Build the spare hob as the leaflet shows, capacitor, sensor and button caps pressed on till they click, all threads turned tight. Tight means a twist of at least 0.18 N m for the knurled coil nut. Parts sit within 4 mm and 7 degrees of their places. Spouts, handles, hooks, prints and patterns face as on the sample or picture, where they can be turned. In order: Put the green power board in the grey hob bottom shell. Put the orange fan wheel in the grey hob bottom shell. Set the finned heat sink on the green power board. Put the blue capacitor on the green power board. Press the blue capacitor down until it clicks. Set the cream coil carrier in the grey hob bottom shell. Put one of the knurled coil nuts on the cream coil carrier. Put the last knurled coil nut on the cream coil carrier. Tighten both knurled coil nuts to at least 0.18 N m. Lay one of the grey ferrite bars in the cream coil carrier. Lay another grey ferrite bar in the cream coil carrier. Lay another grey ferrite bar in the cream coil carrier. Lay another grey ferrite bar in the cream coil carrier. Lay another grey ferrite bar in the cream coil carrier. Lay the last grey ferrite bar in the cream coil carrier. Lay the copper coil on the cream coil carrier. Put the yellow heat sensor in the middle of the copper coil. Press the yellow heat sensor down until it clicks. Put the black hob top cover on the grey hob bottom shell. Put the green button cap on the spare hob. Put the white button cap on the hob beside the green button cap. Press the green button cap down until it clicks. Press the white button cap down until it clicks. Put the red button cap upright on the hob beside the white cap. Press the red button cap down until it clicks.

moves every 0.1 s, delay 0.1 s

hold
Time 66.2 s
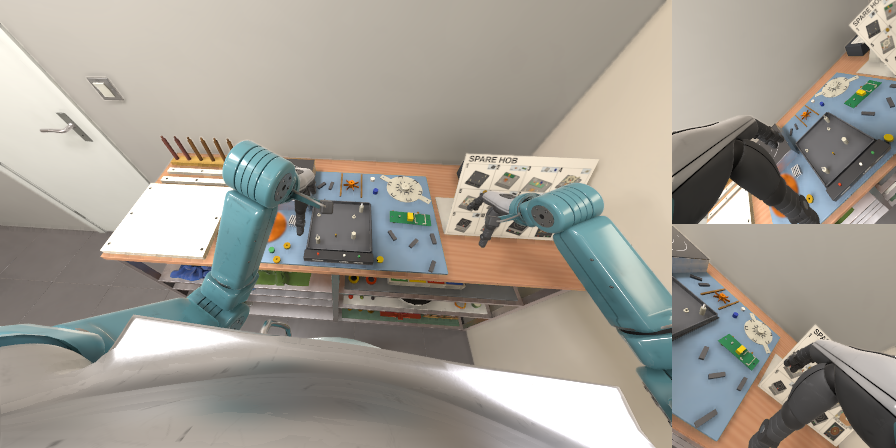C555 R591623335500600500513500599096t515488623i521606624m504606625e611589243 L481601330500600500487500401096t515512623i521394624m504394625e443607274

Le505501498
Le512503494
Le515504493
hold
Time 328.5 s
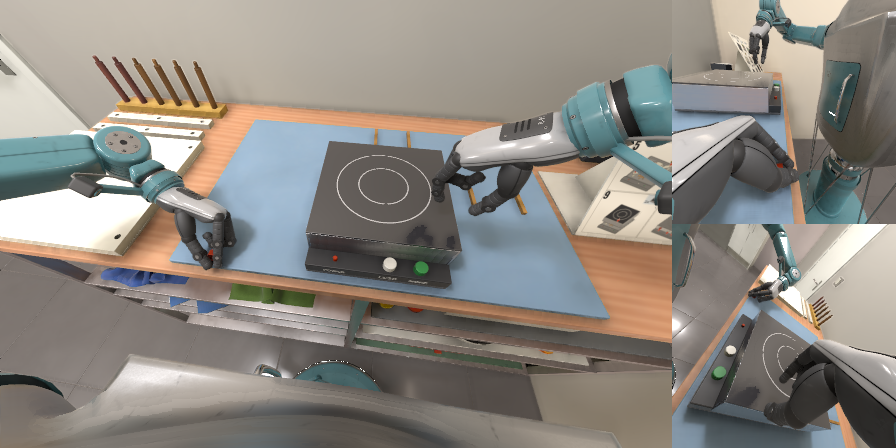C555 R543565304502600505413500550020t515522624i515572625m506543575e624528255 L443593294511571431401500485000t515462625i517448626m506456574e371537275

Lt501489496i502510496m500500497
Lt501485495i502513495
Lm500500497
Lt501489497m500500497
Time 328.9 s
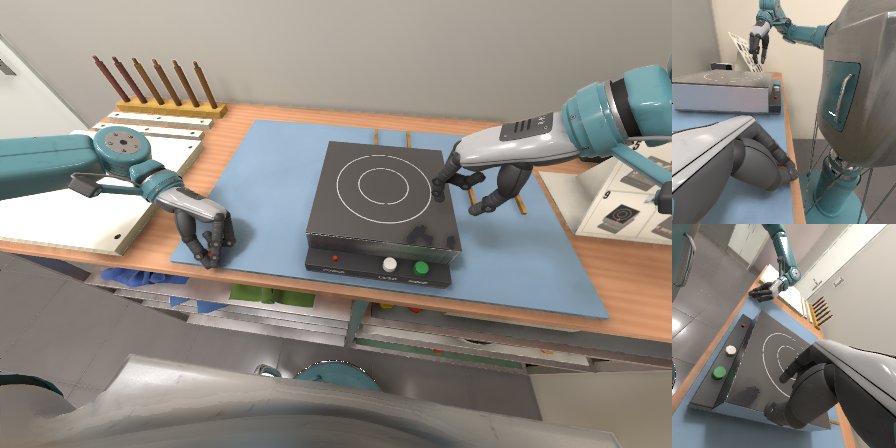C555 R543565304502600505413500550020t515522624i515572625m506543575e624528255 L443593294511571431401500485000t515460624i517451625m506456572e371537275

Lt501493498i501508497m500500497
Lt501493499i501506498m500500497
Li501506498m500500497
Lt501496499i500499500m500500499
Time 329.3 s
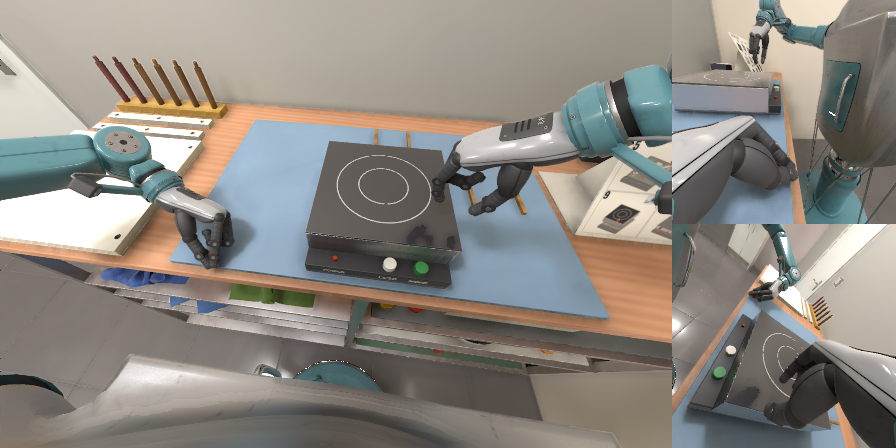C555 R543565304502600505413500550020t515522624i515572625m506543575e624528255 L443593294511571431401500485000t514461625i517452625m506456568e371537275

Lt501497499i500498500m500500503
Lm500500505
Lt501496499m500500505
Lt501495499i500501500m500500504
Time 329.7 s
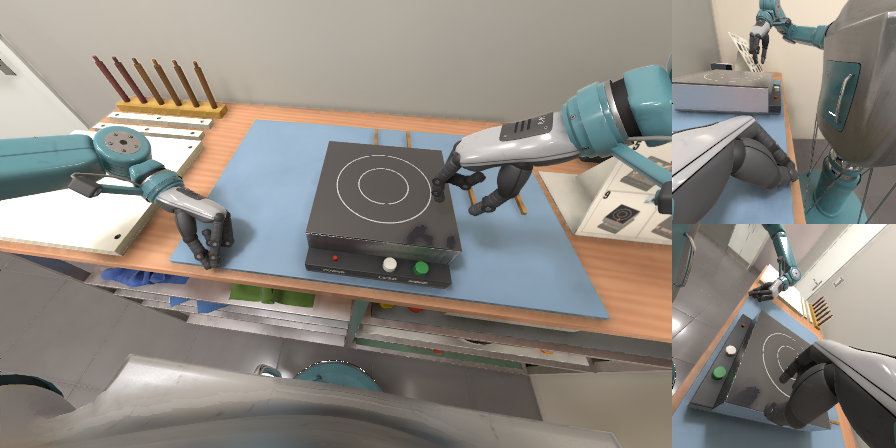C555 R543565304502600505413500550020t515522624i515572625m506543575e624528255 L443593294511571431401500485000t514462625i517451625m506456570e371537275

hold
hold
Lt502487496i502510496m500500498
Lt502485495i502513495m500500497
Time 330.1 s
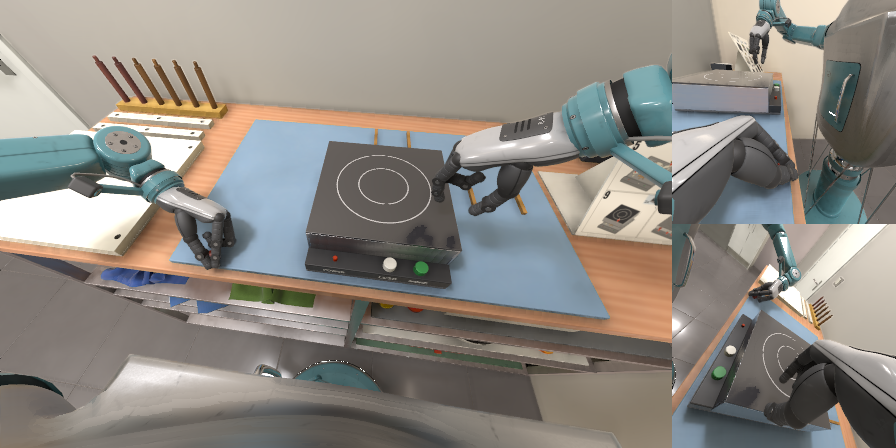C555 R543565304502600505413500550020t515522624i515572625m506543575e624528255 L443593294511571431401500485000t515461625i517449625m506456573e371537275

Lt501492498i501506498m500500497
Lt501496498i500503499m500500497
Li501503499m500500497
Lt501497498
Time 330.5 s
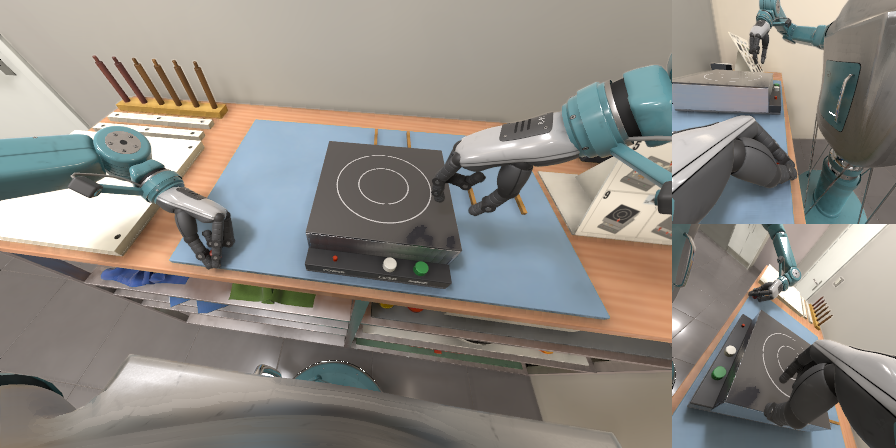C555 R543565304502600504413500550020t515522624i515572625m506543575e624528255 L443593294511571431401500485000t514460625i517449626m507456569e371537275

hold
hold
L500498500
L500496500
L500493500
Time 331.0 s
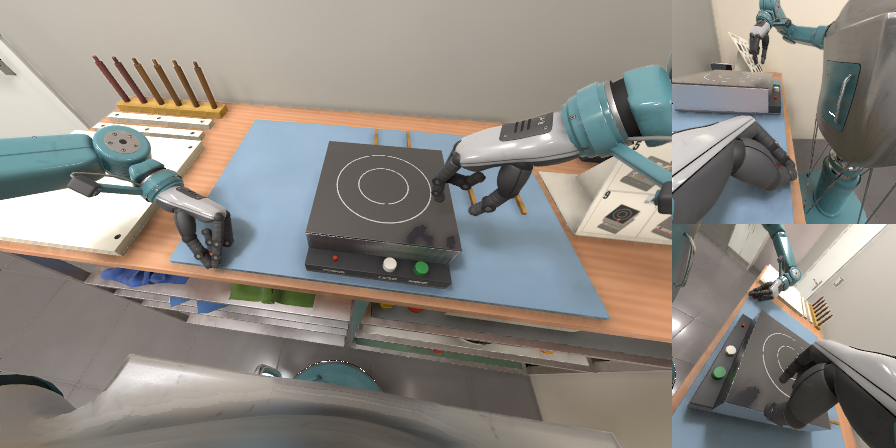C555 R543565304502600504413500550020t515522624i515572625m506543575e624528255 L443593294511571431401500485000t514460624i517449625m507456568e371537275

L500491500t501498499i500501499m500500501
L500489500t500505500i499493501m500500503
L500487500t500514500i498483501m500500505
L500487500t500517500i498481500m500500505
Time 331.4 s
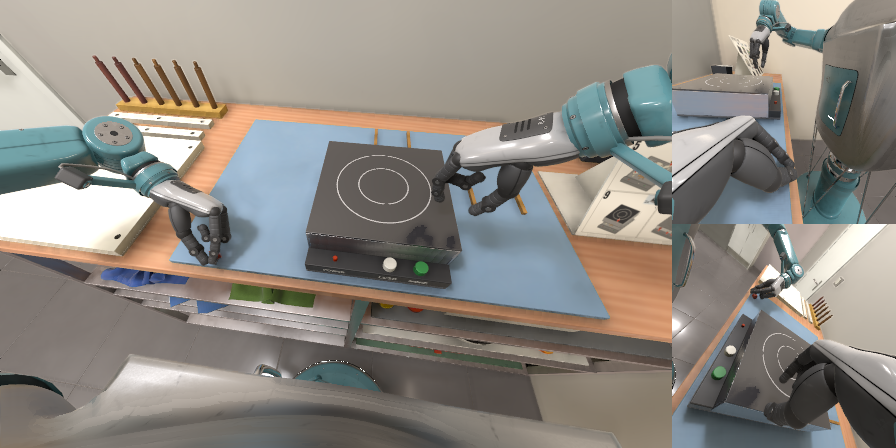C555 R543565304502600504413500550020t515522624i515572625m506543575e624528255 L443589294511571431401500485000t514462624i517446626m507456570e371536274

L500489500
L500493500t500506500
L500496500
hold
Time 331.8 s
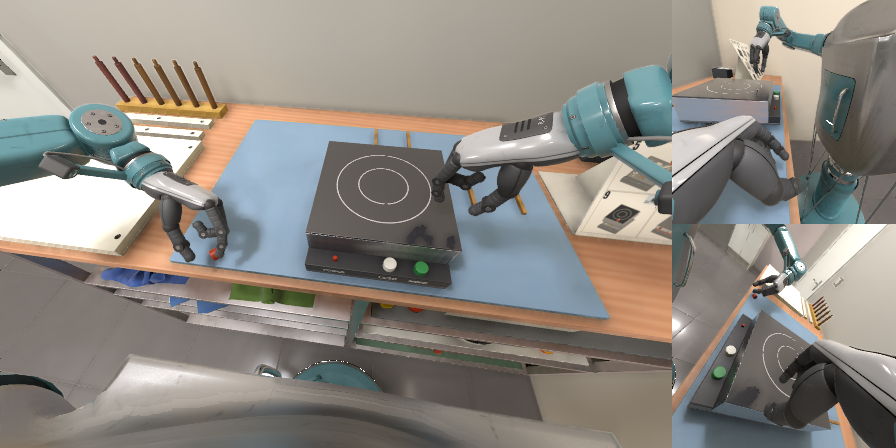C555 R543565304502600504413500550020t515522624i515572625m506543575e624528255 L443585294511571431401500485019t514477624i515429625m507456574e370536273

hold
hold
L501500501500503500500t501499500
L502500502500507500500t501500500i500499500
L503501503499512500500
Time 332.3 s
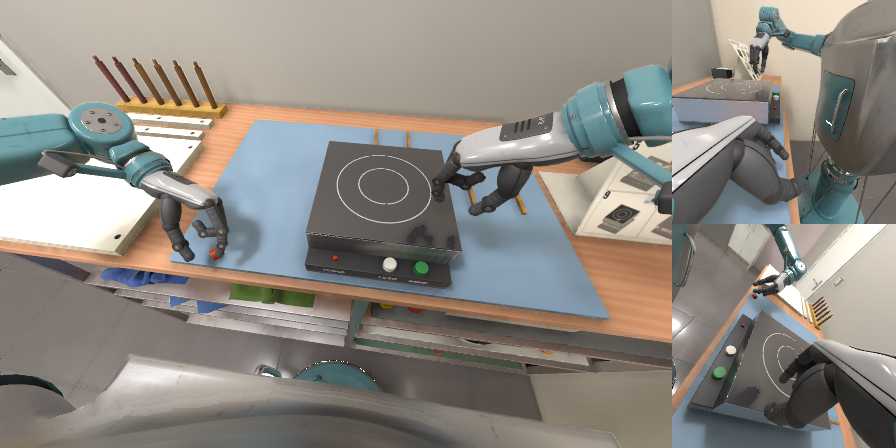C555 R543565304502600505413500550020t515522624i515572625m506543575e624528255 L443584295510571431401500486019t515477624i515429625m507456574e371535274

L504502504500516500500e518493528
L505501505500518500500
L505500506500519500500i500501500
L505500505500519500500
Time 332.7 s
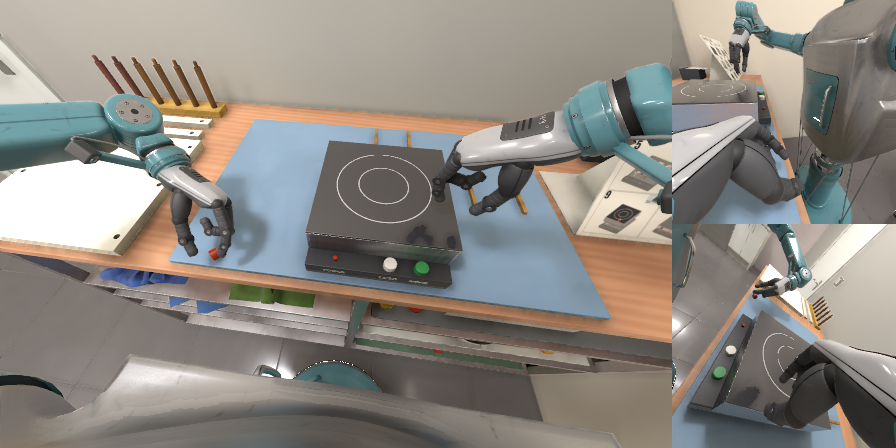C555 R543564304502600504413500550020t515522624i515572625m506543575e624528255 L444584296495571430400500508019t515477624i515428625m507456574e377533284

L505501505500519500500
L504502504500519500500i500501500
L504502504500519500500
L504502503500519500500
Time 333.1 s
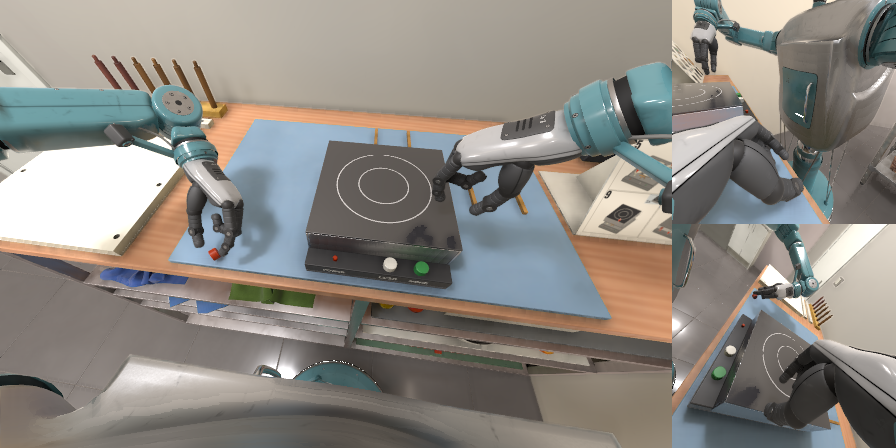C555 R543564304502600505413500550020t515522624i515572625m506543575e624528255 L445585298475571434406501535019t515477624i515429625m507456574e387532294

L504502503500520501500e525497518
L504503503500520500500e526496517
L504504502500519500500
L503504502500518500500
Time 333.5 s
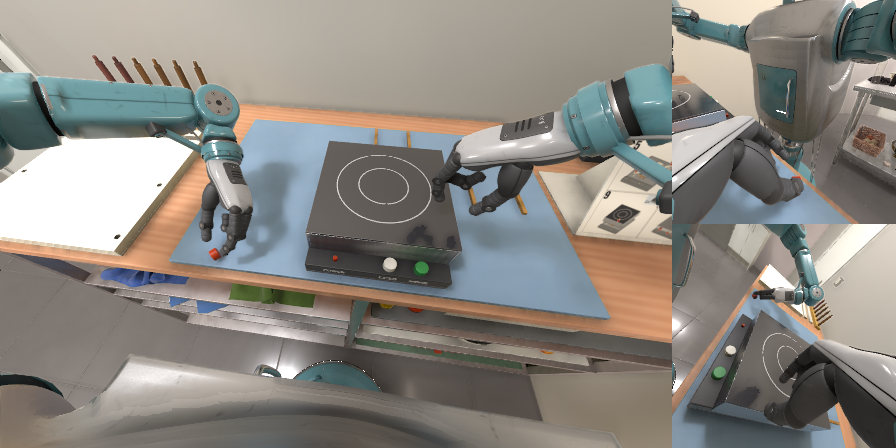C555 R543564304502600505413500550020t515522624i515572625m506543575e624528255 L446586300458571444421501561019t515477624i515429625m507456574e398532302

L503504502500517500500
L503503501501514500500
L502502500501509500500
L500501500500504500500
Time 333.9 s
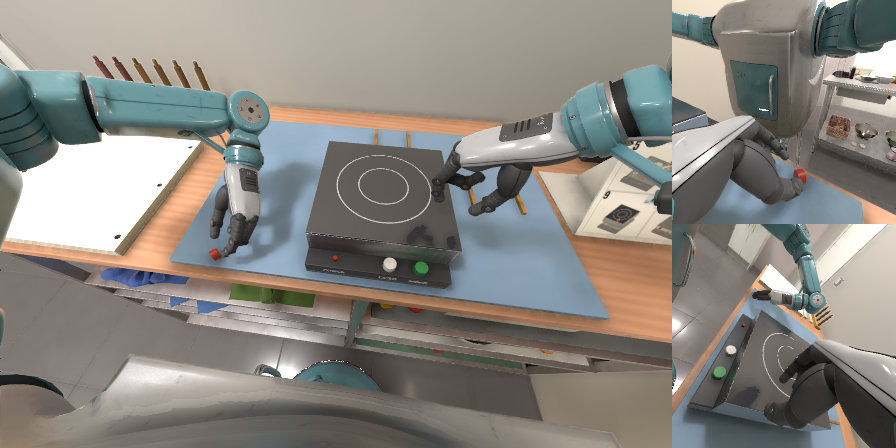C555 R543565304502600504413500550020t515522624i515572625m506543575e624528255 L447588301445571456438500578019t515477624i515429625m507456574e406533307

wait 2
L500500500500500500500
hold
L498503499
L496506497
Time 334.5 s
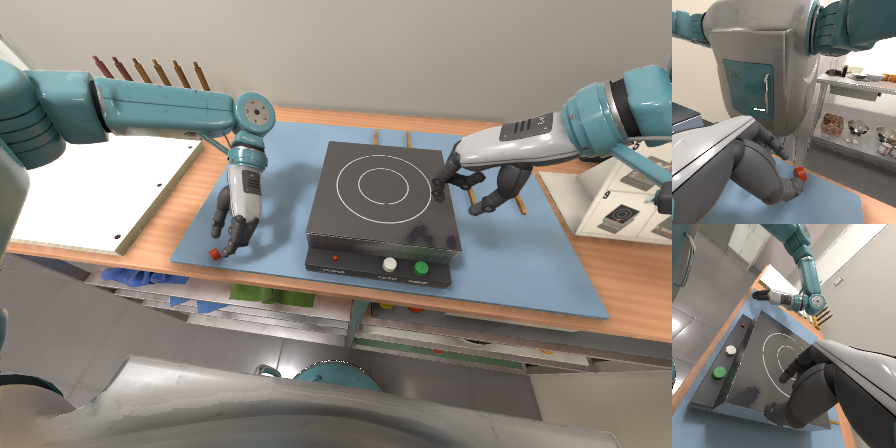C555 R543565304502600505413500550020t515522624i515572625m506543575e624528255 L447588301444571458441500580019t515477624i515429625m507456574e407533307

L494509496
L494509495
L494509496
L495507497
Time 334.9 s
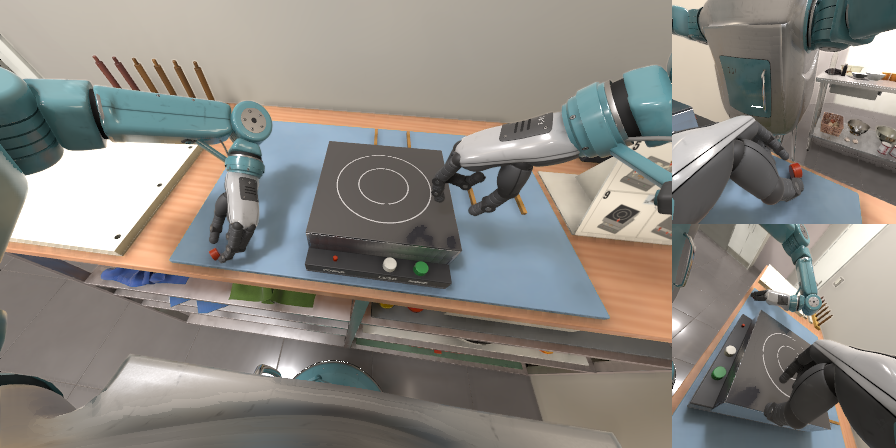C555 R543565304502600504413500550020t515522624i515572625m506543575e624528255 L445591300444571458440500580019t515477624i515429625m507456574e405535306

L497504498
L499502499
hold
L500500500t500499500i500503500
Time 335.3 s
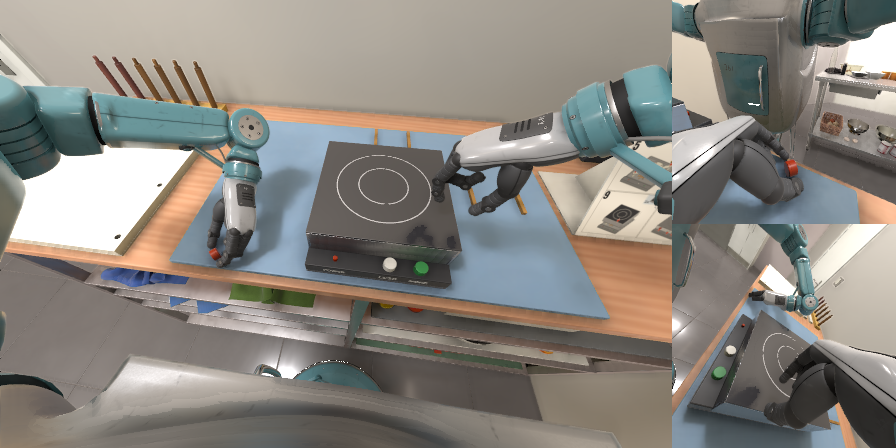C555 R543565304502600504413500550020t515522624i515572625m506543575e624528255 L443593299444571458440500580019t515477624i515429625m507456574e404536306

Lt500496500i500505500
Li500505500
Li500505500
Lt500497500i500505500
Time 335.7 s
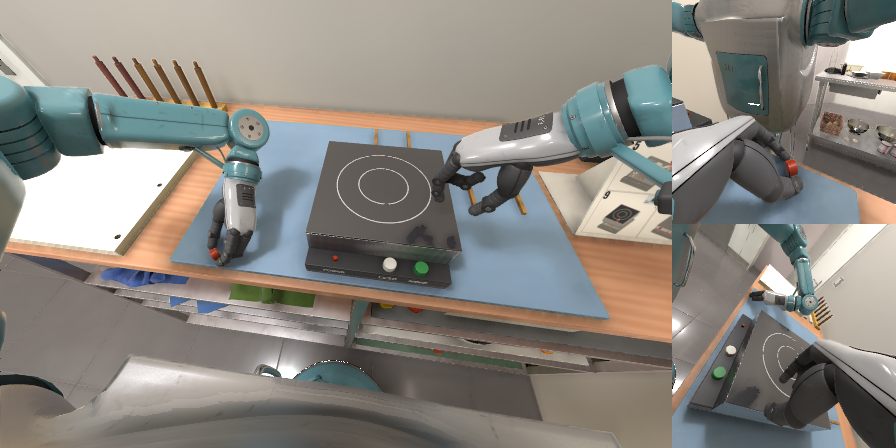C555 R543565304502600505413500550020t515522624i515572625m506543575e624528255 L443593299444571458441500580014t516474624i515433625m507456574e404536306

Lt499497500i500505500
Li500505500
Lt499499500
Lt501496499i501505498
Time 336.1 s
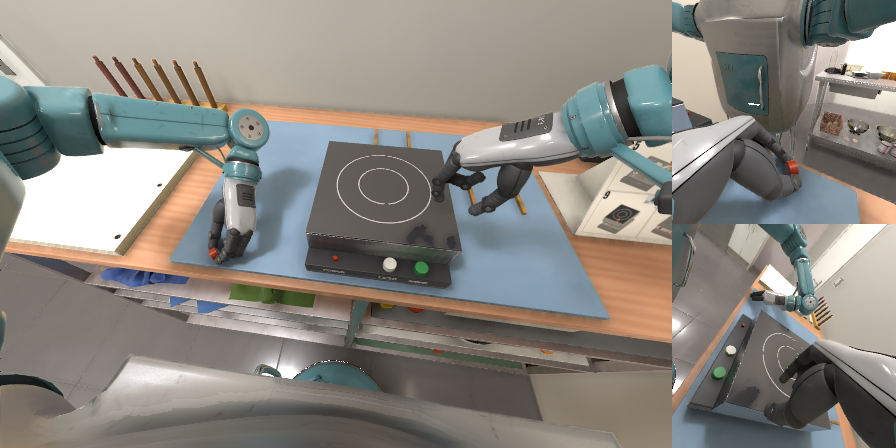C555 R543565304502600505413500550020t515522624i515572625m506543575e624528255 L443593299444571458441500580009t515472624i515438626m507456574e404536306

Lt501490497i502510496m500500497
Lt501486496i502513495
Lm500500497
Lm500500497
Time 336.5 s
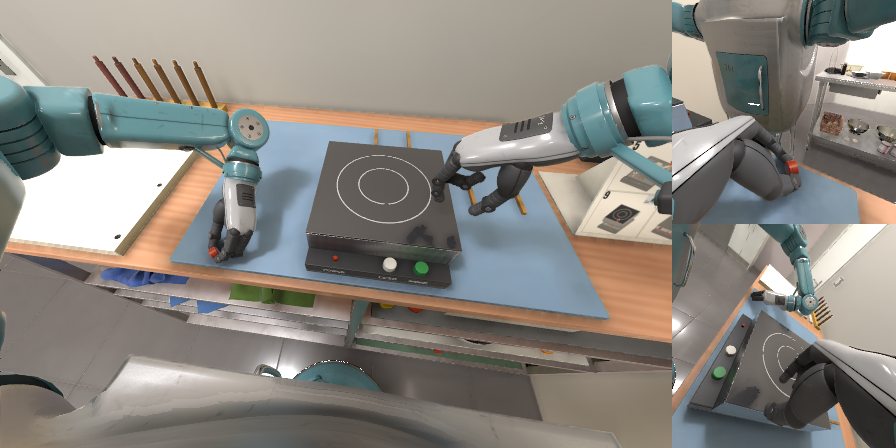C555 R543565304502600504413500550020t515522624i515572625m506543575e624528255 L443593299444571458440500580007t515471624i516440625m507456572e404536306

Li502512496m500500497
Lm500500497
hold
Lt502487496m500500497
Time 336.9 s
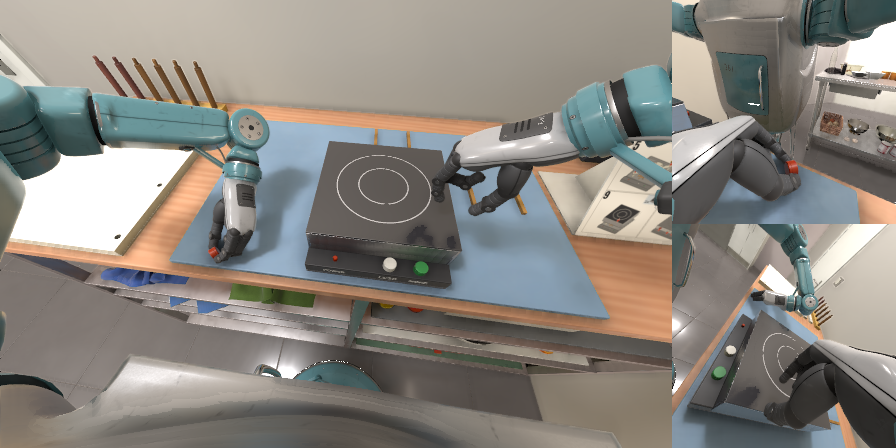C555 R543565304502600505413500550020t515522624i515572625m506543575e624528255 L443593299444571458441500580007t515471624i516440625m507456568e404536306

hold
hold
L500497500m500500497
L500494500501500500500e499493499
